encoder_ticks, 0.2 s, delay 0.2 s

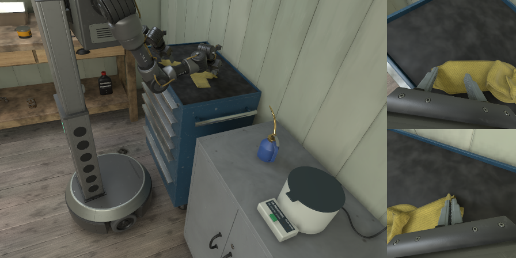R joints 21 -5 2 89 -32 -72 1, 641 -141 619, 56 24 -79, 48 -87 8, 3. L joints 32 17 -72 111 2 -109 92, 465 97 621, 52 25 -82, 45 -90 0, 62. Torso joints 932. Base. Camera -245 -1199 1343, 46 61 -64, 84 -53 9
2284,1988,2067,3058,1689,1226,2061,3,2414,2239,1230,3313,2069,806,3100,62,932,0,0,2048

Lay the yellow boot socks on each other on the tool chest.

2284,1987,2069,3057,1688,1226,2060,0,2412,2241,1221,3300,2068,824,3110,62,933,0,0,2048
